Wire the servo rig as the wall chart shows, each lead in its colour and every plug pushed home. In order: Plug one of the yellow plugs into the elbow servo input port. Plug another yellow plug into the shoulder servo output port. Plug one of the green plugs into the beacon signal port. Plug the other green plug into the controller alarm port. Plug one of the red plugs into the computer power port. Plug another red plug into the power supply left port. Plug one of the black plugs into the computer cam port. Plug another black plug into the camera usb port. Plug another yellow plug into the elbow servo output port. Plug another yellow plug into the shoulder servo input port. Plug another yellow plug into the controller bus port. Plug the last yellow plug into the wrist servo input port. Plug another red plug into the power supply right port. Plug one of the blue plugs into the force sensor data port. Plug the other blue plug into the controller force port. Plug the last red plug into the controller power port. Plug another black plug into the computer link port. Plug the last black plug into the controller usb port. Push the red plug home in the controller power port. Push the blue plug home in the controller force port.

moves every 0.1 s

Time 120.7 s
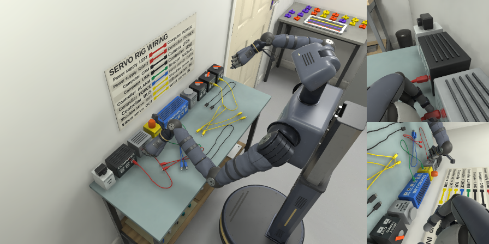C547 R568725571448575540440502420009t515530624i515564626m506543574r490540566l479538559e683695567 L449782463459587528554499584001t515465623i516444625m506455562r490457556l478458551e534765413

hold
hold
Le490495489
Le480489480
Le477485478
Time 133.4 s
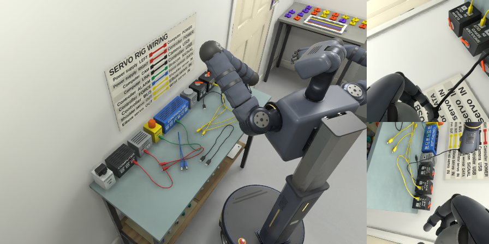C547 R657725580481575563405501470009t515530624i515564626m506543574r490540566l479538559e748695509 L541718550408525531468500405005t515467624i516440625m507455563r490457556l478458551e522651488

L497460492504525509500t502484495i503516494e448506446
L496459493505526508500t502481494i503519493e443519437
L496458494506527507500t502478492i504522491e445531429
L496458494506526507500t502476491i504524489e452543427
L495458495507526507500t503473489i505527487e464546429
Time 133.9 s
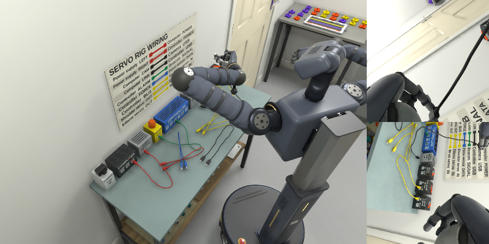C547 R657725580481575563405502470009t515530624i515564626m506543574r490540566l479538559e748695509 L541694548432508573427500432003t514466624i520441626m507455563r490457556l478458551e494663453

L495458497508527505500t505473488i502529485e476544435
L495458497508527504500t507472488i503528486e487536446
L494458498507527503500
L494457499507527502500
L494456499507527500500
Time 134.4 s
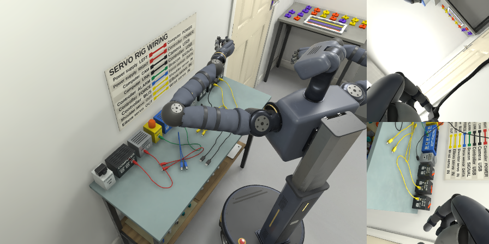C547 R657725580481575563405502470009t515530624i515564626m506543574r490540566l479538559e748695509 L541671547476491597403499476004t515467624i516441625m507455563r490457556l478458551e488678427

L494455500507527499500t504475490i505524489e503490496
L494456501507526499500t504473488i505526487e500495511
L494460502505526500500t504471487i506527486e499495522
L494458502505527499500
L496458502504527498500
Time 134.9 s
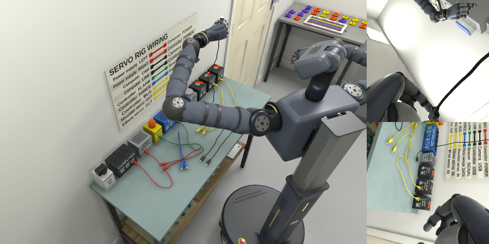C547 R657725580481575563405502470009t515530624i515564626m506543574r490540566l479538559e748695509 L539647546526480595403500526004t516466624i516441625m507455563r490457556l478458551e489673433

L497457502504526498500
L498457503503525498500
L498462504502523498500
L499469503501519498500
L500479502501512499500
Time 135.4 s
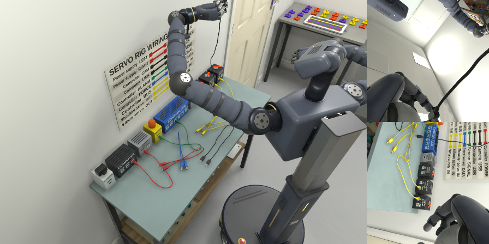C547 R657725580481575563405502470009t515530624i515564626m506543574r490540566l479538559e748695509 L539626547563475573424500565004t516466624i516441625m507455563r490457556l478458551e495662455

L500490501501505499500
Lt503475490i505525489
Lt502483494i503517494m500500499l500500499
Lt501488496i502512496
hold
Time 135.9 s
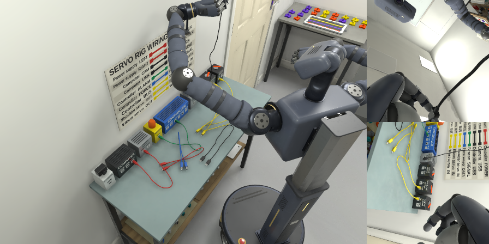C547 R657725580481575563405502470009t515530624i515564626m506543574r490540566l479538559e748695509 L539623547566474570427500568004t516467624i516440625m507455562r490457556l478458551e496661458

hold
L494501486500497500500e494502482
L487503471499495500500e488506464
L481503458499493501500t501486496i502515495m500500501e486512453
L478504453499491501500t501488496i502513495
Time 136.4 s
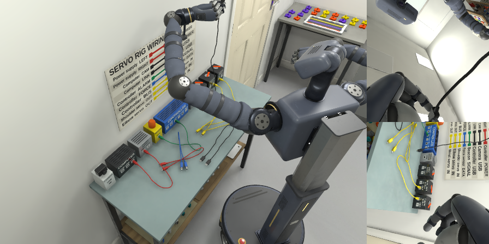C547 R657725580481575563405501470009t515530624i515564626m506543574r490540566l479538559e748695509 L534624536561475575422500563005t516467624i516440625m507455562r490457556l478458550e492664445

L478504452499490501500t502485495i503516494l500500501
L479504453498491502500t501486496i502514495
L479505454497491502500t501487496i502512496
L478504453497491502500t501486495i502514495
L478504453497491502500t502482494i503517494
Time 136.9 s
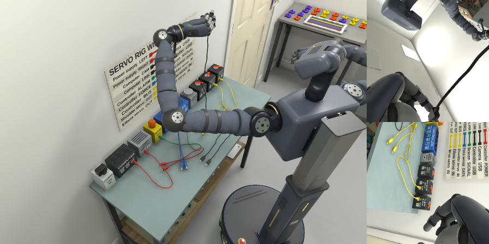C547 R657725580481575563405502470009t515530624i515564626m506543574r490540566l479538559e748695509 L522627510546479586412500547005t516467624i516441625m507455563r490457556l478458551e488681420

L478504453497491501500t502479492i504520492
L478504453496491501500t502477491i504523490
L479504453496491502500t502474489i504526488
Re500501500 L479504453496490502500t503472488i502529486e504522485
L478504453495490502500t506473488e505517485
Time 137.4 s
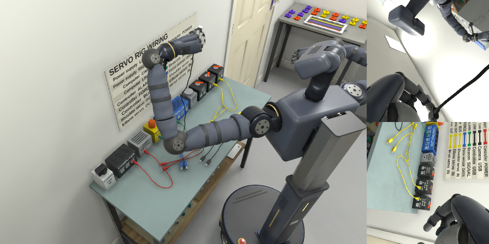C547 R657725580481575563405502470009t515530624i515564626m506543574r490540566l479538559e748695509 L509630484530486594405500530003t513466623i518441625m507455563r490457556l478458551e490698409

L478504454495491501500e505513487
L479503453495491501500i504528486
L479504454495491501500
L479505454495491501500
L478509455494490501500
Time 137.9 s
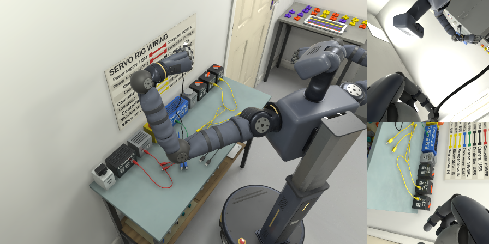C547 R657725580481575563405502470009t515530624i515564626m506543574r490540566l479538559e748695509 L496633458513495599401500513003t515466623i516441625m507455563r490457556l478458551e492704404

L478515458494490501500
L478524464494491501500e506507488
L479532470493491500500e509514485
L482539477493490500500e510520485
L484543484493490500500
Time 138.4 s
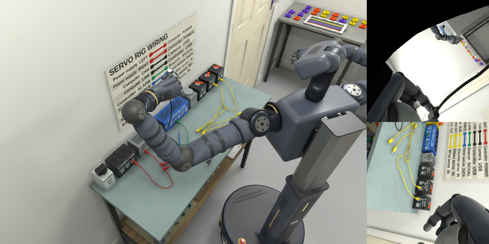C547 R657725580481575563405502470009t515530624i515564626m506543574r490540566l479538559e748695509 L484649440494507600400500494003t515466623i516441625m507455563r490457556l478458551e495710398

L485546491493491499500e520525476
L486548494493491499500e529524467
L487548493493490499500e533518463
L487548493493490499500e535512464
L487547494493491499500e534508469
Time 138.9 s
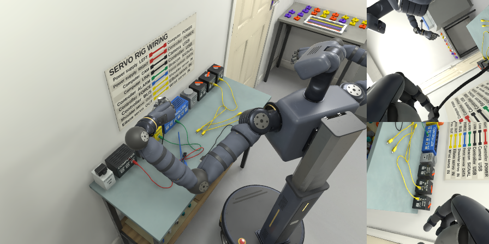C547 R657725580481575563405502470009t515530624i515564626m506543574r490540566l479538559e748695509 L475676435476520595403500476003t515466623i516441625m507455563r490457556l478458551e511722381

L487548494492491498500e530507476
L487548494492490498500
L486548494492490497500
L486548494492490497500
L487548495492490497500e516513495
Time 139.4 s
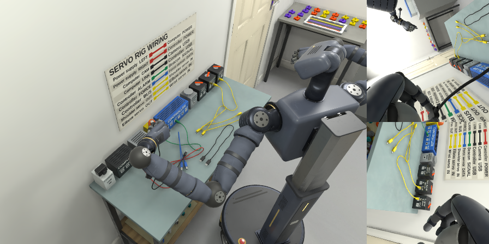C547 R657725580481575563405502470009t515530624i515564626m506543574r490540566l479538559e748695509 L467703431461534585409500458003t515466623i516441625m507455563r490457556l478458551e525727372

L487548495493490496500e514514498
L486548494493491496500t506473488e513511498
L486548494492491496500e512508497
L486548494492490495500e510508498
L486547495492490495500e509507499
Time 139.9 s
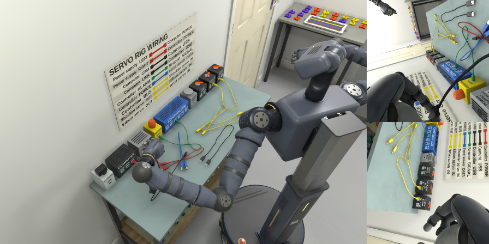C547 R657725580481575563405502470009t515530624i515564626m506543574r490540566l479538559e748695509 L458731428450549571418500443003t518466624i516441625m507455563r490457556l478458551e532733371

L486547495492490495500e507506500
L486548495493490494500e504506501
L485548495493490494500t501473488e501506503
L483547496493490494500e497505505
L481546498493490493500e492504507
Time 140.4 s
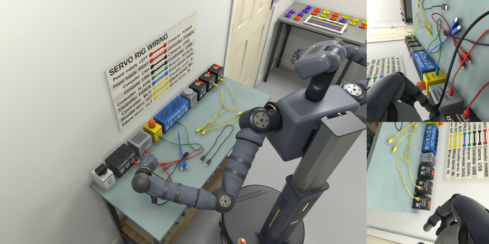C547 R657725580481575563405502470009t515530624i515564626m506543574r490540566l479538559e748695509 L450758425444564554430500428003t519466624i516441625m507455563r490457556l478458551e533737372

L477544501493491493500e486503510
L473541503494492494500e480502514
L471535505496494496500t500473488
L473527507
L484515505
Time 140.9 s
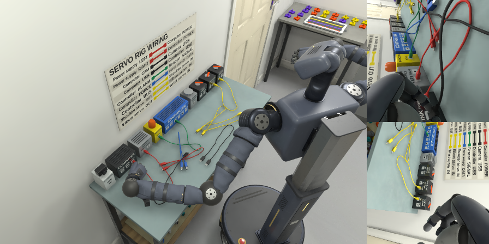C547 R657725580481575563405502470009t515530624i515564626m506543574r490540566l479538559e748695509 L435780426445573541439499420003t518466624i516441625m507455563r490457556l478458551e521738381

L495504501
Lt500476490i505526488l501500500
Lt498484495i503518493m500500499
Lt497489496i502513495
hold
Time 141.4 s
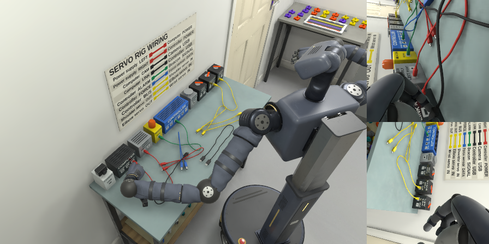C547 R657725580481575563405502470009t515530624i515564626m506543574r490540566l479538559e748695509 L434781426445573541439499420004t516467624i516441625m507455562r490457556l478458551e520738382

L500500501t500488496
L500500501
hold
hold
L494503503
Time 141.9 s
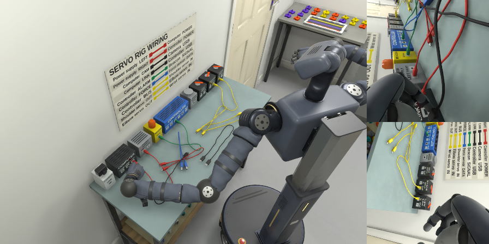C547 R657725580481575563405502470009t515530624i515564626m506543574r490540566l479538559e748695509 L434781427445573541440499420005t514468624i516441625m507455562r490457556l478458551e520738382

L489505505
L491504504
hold
hold
hold
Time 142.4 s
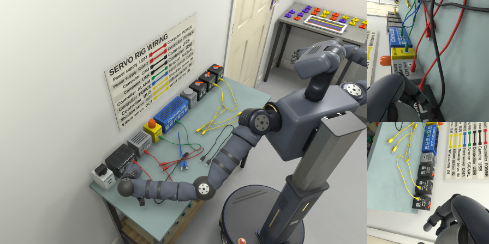C547 R657725580481575563405502470009t515530624i515564626m506543574r490540566l479538559e748695509 L431782428445573541439499420005t514468624i516441625m507455562r490457556l478458551e517737385

hold
Lt503487496i502512496
L499500501500500499500
L499499501501499496500
L498498502502498494500
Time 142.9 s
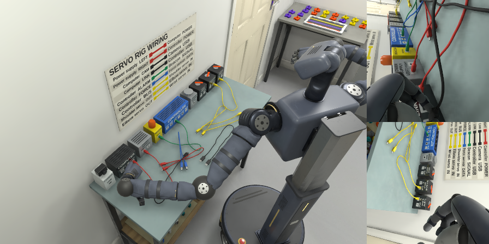C547 R657725580481575563405502470009t515530624i515564626m506543574r490540566l479538559e748695509 L430782428447574541440501420005t516468624i516441625m507455562r490457556l478458551e516737385

L498499503502498493500
L497500503502499494500
L497500503501499496500
L497500502
L497499502
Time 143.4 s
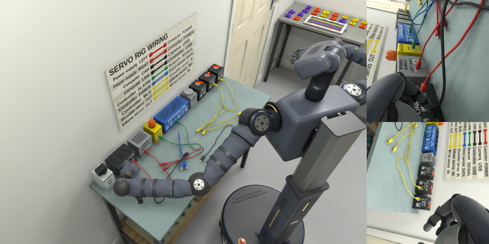C547 R657725580481575563405502470009t515530624i515564626m506543574r490540566l479538559e748695509 L429782430452577542442508419005t516468624i516441625m507455562r490457556l478458551e512735388

L497499502
L497500502
L497500502
hold
Lt500486496m500500501
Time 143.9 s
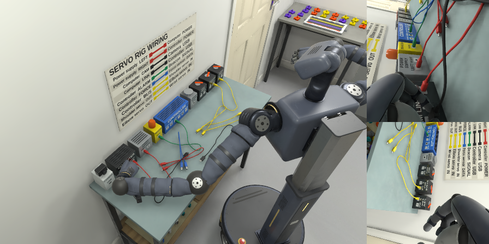C547 R657725580481575563405502470009t515530624i515564626m506543574r490540566l479538559e748695509 L428782431452577542442508419005t516468624i516441625m507455562r490457556l478458551e511735389

Lt500483495i503516494
Lt500480493i503519492
L499500501499502501500t501476491i504524490
L497501501496508504500t502473489i505526488
L495501502493512506500t503472488i506528487
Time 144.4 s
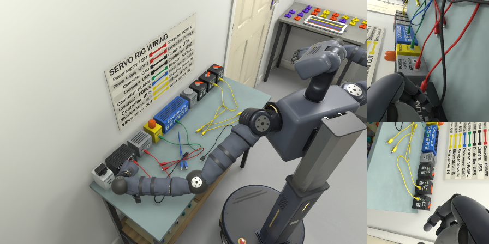C547 R657725580481575563405502470009t515530624i515564626m506543574r490540566l479538559e748695509 L428782431452577542438505422004t516467624i517441625m507455563r490457556l478458551e509733390

L494500503495512504500
L493500504498510502500t502472488
L492500505
L491500506500502501500
L492501506499505500500
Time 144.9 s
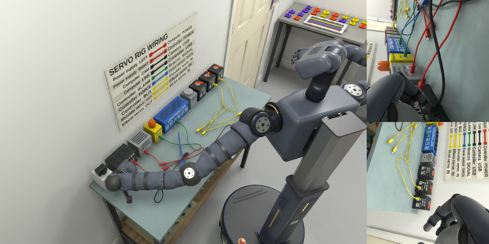C547 R657725580481575563405501470009t515530624i515564626m506543574r490540566l479538559e748695509 L426782431456577545427499431003t518466623i516440625m507455563r490457556l478458551e502729396

L492501506499506500500
L493501506500500501500t499474489i506529486
L495502505501494501500
R498500500 L499502503502493500500t495477490i506530485
L501502501502494499500
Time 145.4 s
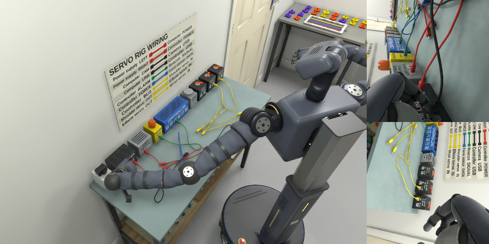C547 R657725579481575564405501470009t515530624i515564626m506543574r490540566l479538559e748695509 L425782432455578545428499430002t520464623i515440626m507455563r490457556l478458551e503729396

L502502500502495499500
L503501498502495499500
L503501499502497499500t497474489i506530485e506507497
hold
R500500500
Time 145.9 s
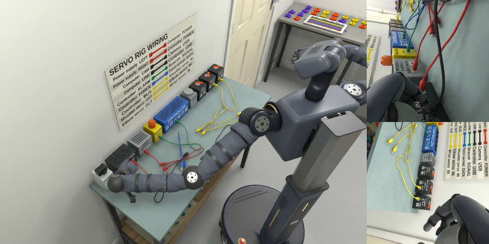C547 R657725580481575563405502470009t515530624i515564626m506543574r490540566l479538559e748695509 L426782432453577544433502426003t516466623i516440625m507455563r490457556l478458551e506731393

hold
Lt499482494i504520492
L501500500t500496499i501505499
L500500500t500501500i499499500
Lt500502500i499498500
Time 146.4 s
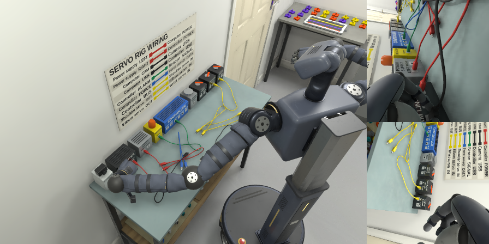C547 R657725580481575563405502470009t515530624i515564626m506543574r490540566l479538559e748695509 L426782432454577544433502426005t516467624i516439626m507455563r490457556l478458551e506731393

L502498499t500503500i499497500
L507490494t500503500i500497500
L511482491499502499500t500503500
L513479493498506498500m500500502r500501502l500501501
L515482497496511496500t499501500i499499499m500502506r500500504l501502505
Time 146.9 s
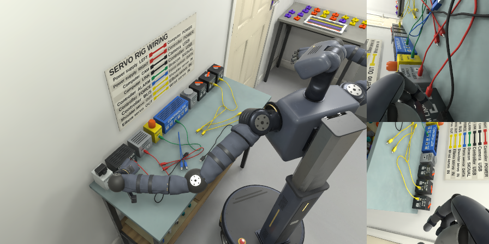C547 R657725580481575563405502470009t515530624i515564626m506543574r490540566l479538559e748695509 L430776429456578545430502428011t516471624i515435626m507455563r490457556l478459551e508729388

L520489503493517495500i500499500m500501504r500501504l500501504
L525495507491522494500t499501501m499501507r500503504l500501503
L529498508490524493500r500503504l500500502e490489506
L531498509489525494500m499500505r500501504e491485503
L532498509488526495500r500500504l501500502e491474500
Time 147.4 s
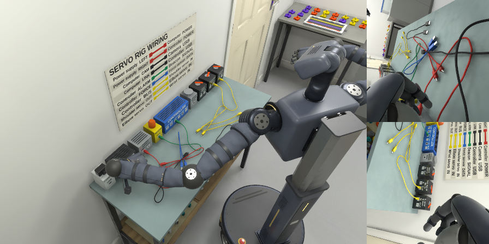C547 R657725580481575563405502470009t515530624i515564626m506543574r490540566l479538559e748695509 L445773432483589542408501461012t515473625i516434626m506457572r490460563l478460556e504721389

L532499509488526496500m500500502r500500502e490468500
L533500509488526498500r500500502l500500502e490467501
L533500510487526499500m500500501e492469503
L533499510487525500500e494475504
L533500510488525501500l501500501e493480506
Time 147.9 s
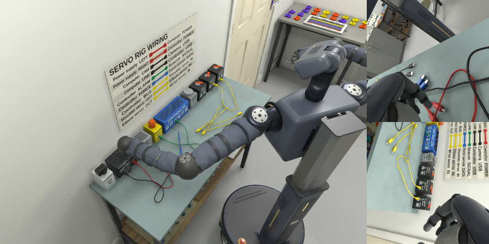C547 R657725580481575563405502470009t515530624i515564626m506543574r490540566l479538559e748695509 L464773436502598522400500510012t515473625i516434626m506457574r490460566l478460559e500705389

L534501510488525502500e494487507
L533502509488524503500
L528503509491521504500l500501501
L523506506493516503500
L519506505496510502500
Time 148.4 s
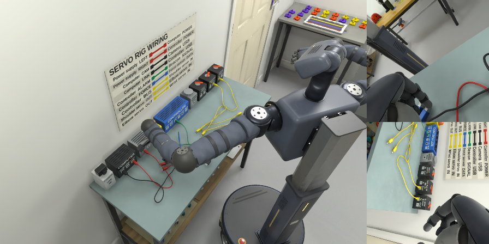C547 R657725580481575563405502470009t515530624i515564626m506543574r490540566l479538559e748695509 L481775440501600502413500549012t515473625i516434626m506457574r490460566l479461560e497700392

L514505503498504501500
L507502501
hold
L500500500
hold
Li499499500
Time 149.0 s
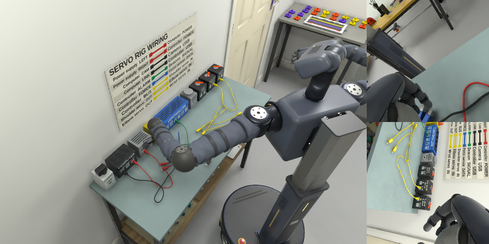C547 R657725580481575563405502470009t515530624i515564626m506543574r490540566l479538559e748695509 L485776441500600500415500552012t515473625i516434626m506457574r490460566l479461560e497700393

Lt500506501i500492501m500500507
Lt499519502i501480502m499492528
Lt500532500i505469500m498465546
Lt500533497i504472498m498441542
Li503481497m501446523
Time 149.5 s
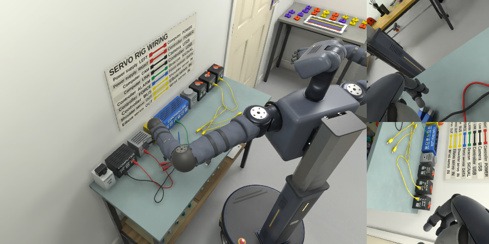C547 R657725580481575563405502470009t515530624i515564626m506543574r490540566l479538559e748695509 L485776441500600500415500552083t515505625i519401626m504415624r490460566l479461560e497700393

Lt500511497i505490497m502467505
Li504496499m502488500
hold
hold
Lt500487502i501508501m500508500
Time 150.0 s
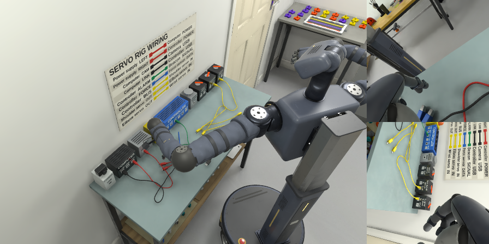C547 R657725580481575563405502470009t515530624i515564626m506543574r490540566l479538559e748695509 L485776441500600500415500552096t515512623i523395625m506394626r490460566l479461560e497700393

Lt500482502i500512501m500512500
Lt500484501i500513500m500511500
Lt500489500i500510500m500511500
Lt500489500i500511500m500512500
Lt500486500i500512500m500512500
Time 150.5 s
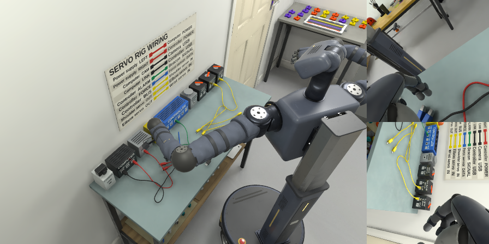C547 R657725580481575563405502470009t515530624i515564626m506543574r490540566l479538559e748695509 L485776441500600500415500552060t515489625i524415626m506413626r490460566l479461560e497700393

Lt500487500i500510500m500512500
Lt500490500i500511500m500512500
Lt500491500i500512500m500512500
Lt500491500i500513500m500513500
hold
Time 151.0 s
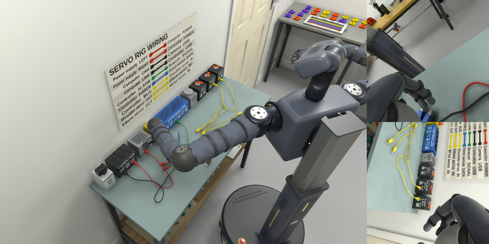C547 R657725580481575563405502470009t515530624i515564626m506543574r490540566l479538559e748695509 L485776441500600500415500552026t515473625i524433626m506432626r490460566l479461560e497700393

Lt501493498i500505499m500505498r500500499l500500499
Lt500499500i500503500m500503500r499500500
Lt501495499i500504499m500504499r500500499
Lt501486496i499509498m500508498r500500498l501499498
Lt500499500i500501500m500501500r500500501l501500500
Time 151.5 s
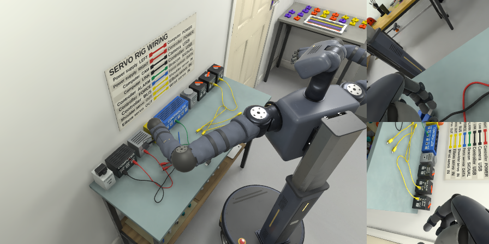C547 R657725580481575563405502470009t515530624i515564626m506543574r490540566l479538559e748695509 L485776441500600500415500552006t516462622i523442624m506440624r490460565l479461558e497700393

Lt500492498i499504499m500504499r500500499l500500499
Lt499507502i501496501m500497501r500500501l500500502
L500504500r500500501l500500501
L501514500
L501521500t500503501m500499501
